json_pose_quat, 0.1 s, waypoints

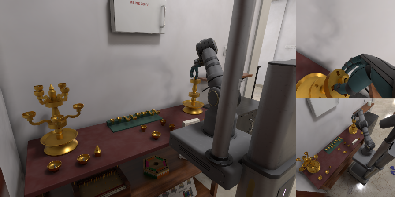R 534 -327 274, 1 0 -100, 97 -25 1, 37, tips 13 14 104, 20 64 105, 6 64 105. Base. Camera -350 631 523, 80 -51 -32, -53 -85 1
{"arm": {"position": [0.534, -0.327, 0.274], "rotation": [0.000, 0.790, 0.613, 0.004], "gripper": 0.037, "thumb": [0.013, 0.014, 0.104], "index": [0.020, 0.064, 0.105], "middle": [0.006, 0.064, 0.105]}, "base": [0.000, 0.000, 0.000]}

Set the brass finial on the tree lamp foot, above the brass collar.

{"arm": {"position": [0.537, -0.318, 0.281], "middle": [0.006, 0.065, 0.105]}, "base": [0.000, 0.000, -0.001]}
